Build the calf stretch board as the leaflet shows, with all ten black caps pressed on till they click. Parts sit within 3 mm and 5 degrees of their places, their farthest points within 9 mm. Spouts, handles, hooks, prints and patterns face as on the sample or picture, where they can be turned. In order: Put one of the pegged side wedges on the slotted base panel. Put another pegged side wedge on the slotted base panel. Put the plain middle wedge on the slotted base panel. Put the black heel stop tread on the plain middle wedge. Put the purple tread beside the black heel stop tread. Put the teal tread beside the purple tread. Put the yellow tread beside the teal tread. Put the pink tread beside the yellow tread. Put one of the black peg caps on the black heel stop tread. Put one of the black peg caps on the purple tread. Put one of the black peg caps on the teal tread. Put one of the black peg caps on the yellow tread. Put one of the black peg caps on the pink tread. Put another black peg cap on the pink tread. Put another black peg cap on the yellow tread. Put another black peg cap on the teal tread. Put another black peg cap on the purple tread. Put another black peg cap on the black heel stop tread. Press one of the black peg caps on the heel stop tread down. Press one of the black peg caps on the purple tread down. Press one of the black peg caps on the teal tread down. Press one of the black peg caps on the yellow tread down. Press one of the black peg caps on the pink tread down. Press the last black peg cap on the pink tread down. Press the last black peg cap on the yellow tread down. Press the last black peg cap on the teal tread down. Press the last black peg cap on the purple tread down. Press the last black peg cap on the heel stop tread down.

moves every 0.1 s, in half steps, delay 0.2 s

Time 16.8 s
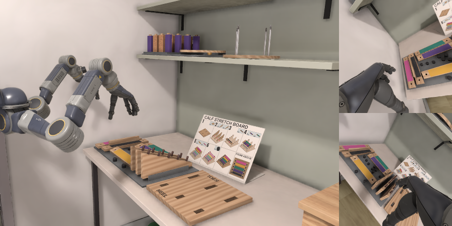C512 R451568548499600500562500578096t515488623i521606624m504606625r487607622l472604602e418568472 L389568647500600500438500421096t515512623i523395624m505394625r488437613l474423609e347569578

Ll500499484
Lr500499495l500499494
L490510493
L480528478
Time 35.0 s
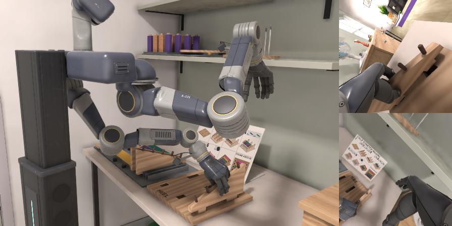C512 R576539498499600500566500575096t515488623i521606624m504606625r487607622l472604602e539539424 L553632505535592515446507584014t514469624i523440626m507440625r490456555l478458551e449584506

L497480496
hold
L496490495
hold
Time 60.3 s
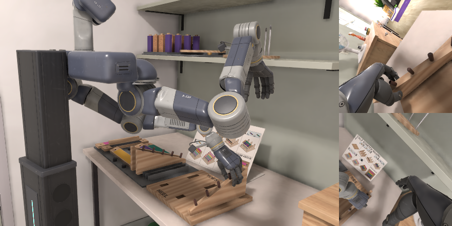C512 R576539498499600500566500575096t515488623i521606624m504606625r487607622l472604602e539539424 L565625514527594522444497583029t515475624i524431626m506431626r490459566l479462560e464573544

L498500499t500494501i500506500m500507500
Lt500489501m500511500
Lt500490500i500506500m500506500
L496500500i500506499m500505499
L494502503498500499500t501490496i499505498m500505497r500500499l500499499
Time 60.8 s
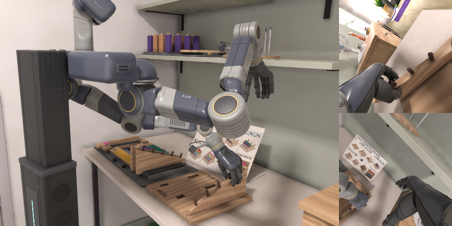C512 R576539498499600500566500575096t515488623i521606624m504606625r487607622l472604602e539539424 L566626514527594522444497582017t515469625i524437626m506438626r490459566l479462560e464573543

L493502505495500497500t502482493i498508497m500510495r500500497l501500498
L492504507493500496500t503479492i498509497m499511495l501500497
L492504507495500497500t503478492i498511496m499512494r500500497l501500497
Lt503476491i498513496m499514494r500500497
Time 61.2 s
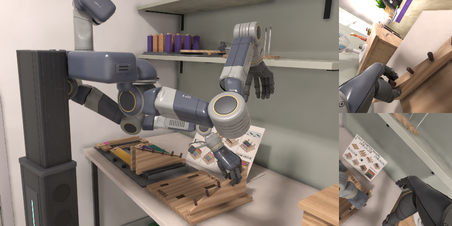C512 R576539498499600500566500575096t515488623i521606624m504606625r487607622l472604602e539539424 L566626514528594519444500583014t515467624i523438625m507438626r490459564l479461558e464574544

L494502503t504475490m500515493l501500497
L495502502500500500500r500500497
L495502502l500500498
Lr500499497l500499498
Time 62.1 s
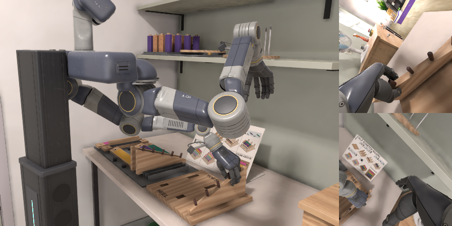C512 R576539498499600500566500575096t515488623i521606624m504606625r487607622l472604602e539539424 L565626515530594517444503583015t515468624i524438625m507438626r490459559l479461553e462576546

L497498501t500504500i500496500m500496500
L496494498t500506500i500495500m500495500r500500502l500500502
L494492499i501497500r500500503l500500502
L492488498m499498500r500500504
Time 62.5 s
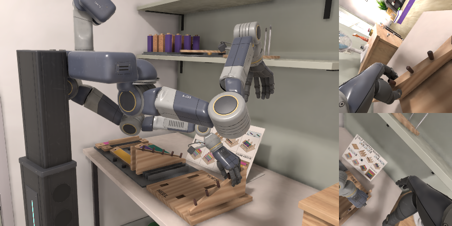C512 R576539498499600500566501575096t515488623i521606624m504606625r487607622l472604602e539539424 L566627515529594517444502583023t515472624i523434626m507433626r490460560l479461554e463575545

L489468494r500499503l501500502
L481444490r500500502
L465416493r500500502l500500502e491504534
L448400504499500502500l500500502e488504545
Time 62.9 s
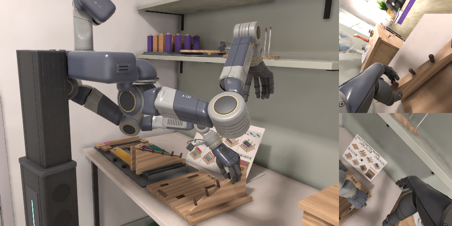C512 R576539498499600500566500575096t515488623i521606624m504606625r487607622l472604602e539539424 L564622514530594517444503583029t514475624i524431626m506431626r490459564l479461557e462576546

L425408531497500505500
L409430558495500509500l500500501
L401458581494500512500
L400478592493500514500
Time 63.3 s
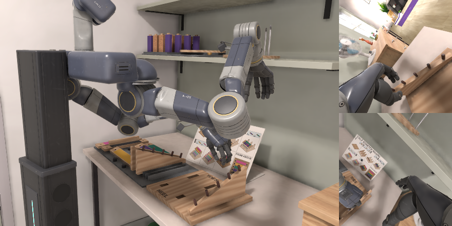C512 R576539498499600500566500575096t515488623i521606624m504606625r487607622l472604602e539539424 L552603518528595516444503583029t515475624i524431626m506431626r490459566l479461559e458579556

L402494597493500514500
L403504598494502515500
L405512599494502515500
L406514602494500512500
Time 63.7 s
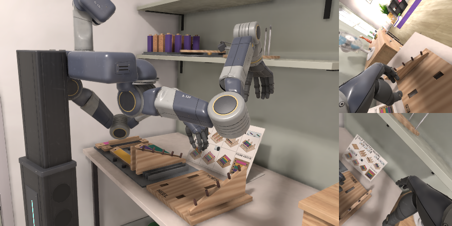C512 R576539498499600500566501575096t515488623i521606624m504606625r487607622l472604602e539539424 L531599537520597511443502582029t515475624i524431626m506431626r490459566l478461559e446587567

L408518603494500512500
L408522603493500514500
L409526601493500514500
L410530599494502512500e445508523
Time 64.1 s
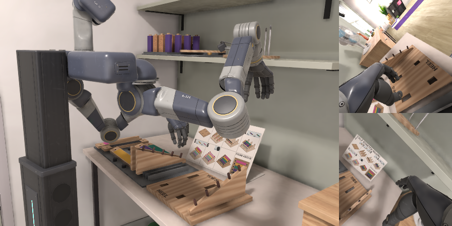C512 R576539498499600500566500575096t515488623i521606624m504606625r487607622l472604602e539539424 L511602559511599507443501582029t515475624i524431626m506431626r490459566l478461559e432593574

L415538593494502512500
L425546583496500512500
L453550552498500508500
L477546522
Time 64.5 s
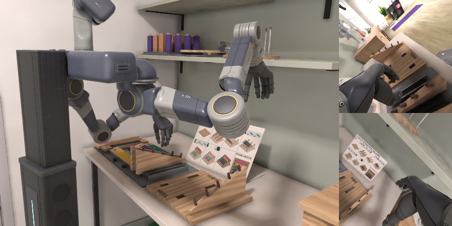C512 R576539498499600500566500575096t515488623i521606624m504606625r487607622l472604602e539539424 L492610579502600502444500583029t515475624i524431626m506431626r490459566l478461559e420596578

L493528505
L497510501
L498500499
hold
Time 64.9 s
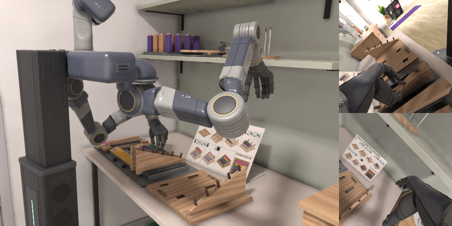C512 R576539498499600500566500575096t515488623i521606624m504606625r487607622l472604602e539539424 L487618584499600501444499583029t515475624i524431626m506431626r490459566l478461559e415598577

hold
Le486490522
Le472480540
L497498501e469472547
Le468466549
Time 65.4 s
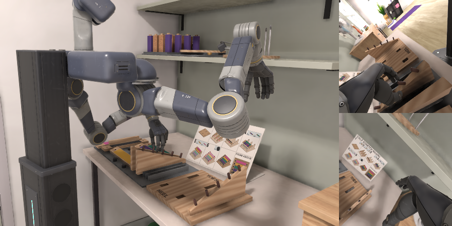C512 R576539498499600500566500575096t515488623i521606624m504606625r487607622l472604602e539539424 L487618584499600501444499583029t515475624i524431626m506431626r490459566l478461559e414597578

Le470460550
Le470456548
Le473450547
Le476446546
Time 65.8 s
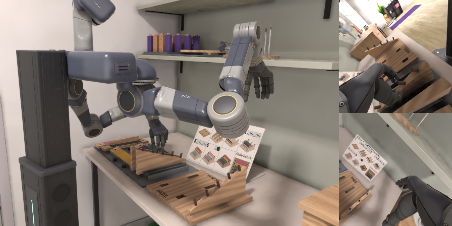C512 R576539498499600500566500575096t515488623i521606624m504606625r487607622l472604602e539539424 L487618584499600501444498583029t515475624i524431626m506431626r490459566l478461559e407590589

Le480440546
Le484436544
Le489432539
Le495428536
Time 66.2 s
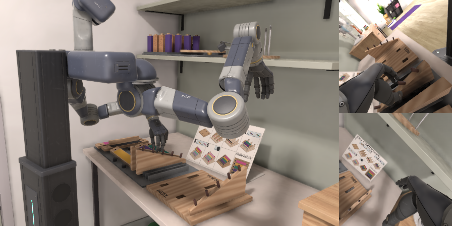C512 R576539498499600500566500575096t515488623i521606624m504606625r487607622l472604602e539539424 L487618584499600501444498583029t515475624i524431626m506431626r490459566l478461559e401579599

Le497426532
Le506424528
Le509424523
Le514428516
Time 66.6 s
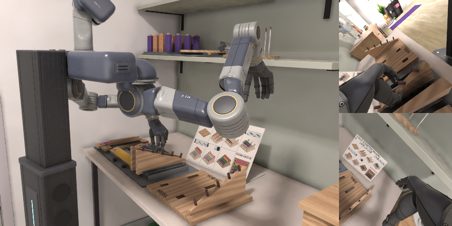C512 R576539498499600500566500575096t515488623i521606624m504606625r487607622l472604602e539539424 L487618584499600501444498583029t515475624i524431626m506431626r490459566l478461559e399563607

Le515442510
hold
hold
L499520497498500499500
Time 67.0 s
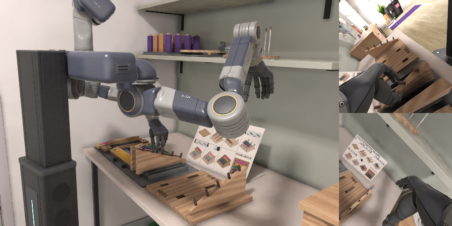C512 R576539498499600500566500575096t515488623i521606624m504606625r487607622l472604602e539539424 L487618584499600501444498583029t515475624i524431626m506431626r490459566l478461559e401547611

L499540497496500498500e505526496
L499544497
L498536499
L498526499
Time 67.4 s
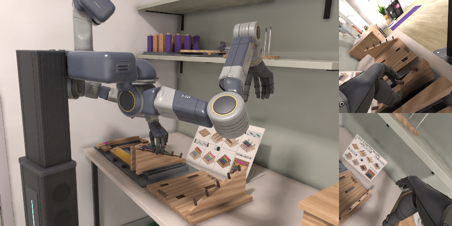C512 R576539498499600500566500575096t515488623i521606624m504606625r487607622l472604602e539539424 L488622584500600500444500583029t515475624i524431626m506431626r490459566l478461559e402550610

L496516498
hold
L497502501
hold
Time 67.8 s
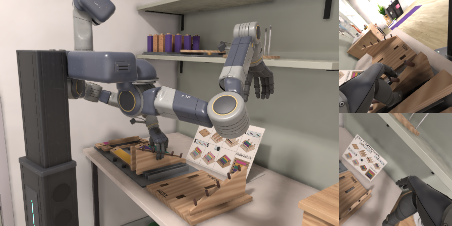C512 R576539498499600500566501575096t515488623i521606624m504606625r487607622l472604602e539539424 L488628584500600500444500583029t515475624i524431626m506431626r490459566l478461559e403554609

hold
Lt500496500i500505500m500505500
Lt500489500i500511500m500512500
Lt501492498i499504499m500504498
Lt500499500i500503499m500503499
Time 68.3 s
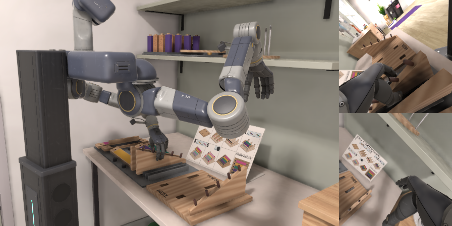C512 R576539498499600500566501575096t515488623i521606624m504606625r487607622l472604602e539539424 L488629584500600500444500583028t515475624i524432626m506432626r490459566l478461559e403554609

Lt501493498i499505498m500505498
Lt502482495i499512497m500511497r500500497l501499498
Lt504470488i497516495m499515494
Lt504470487m499514493l501499497
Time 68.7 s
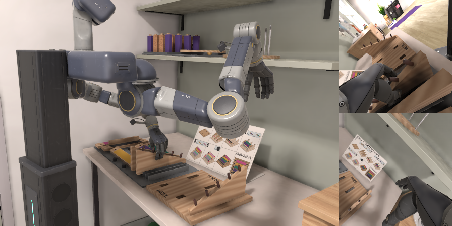C512 R576539498499600500566501575096t515488623i521606624m504606625r487607622l472604602e539539424 L488629584500600500444500583018t515470624i524437625m506437625r490459566l478461559e403554609

Lr500500497
Lt503472489l500500498e496508498
Lt503473489m499514494r500500497l500500498e494524495
L498494499t503474490i499514495m499513494r499500497l500500498e493532492
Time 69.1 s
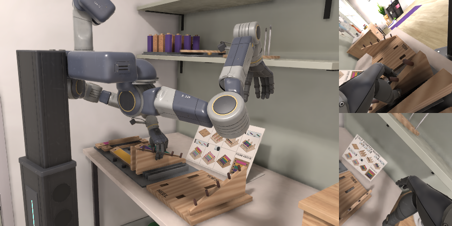C512 R576539498499600500566500575096t515488623i521606624m504606625r487607622l472604602e539539424 L488629584500600500444500583014t515468624i523440625m506440625r491459562l479460556e403554609

L497472501t503476491i499513496m499512495l500499498
L498444499500498500500t503477492i499512496r500499497l500499498
L498408499500494500500t502478492i498511496m500511495r500499498l500499498e489450512
L502386496500488500500t502479493i498510496r500499498l500499498e486438513
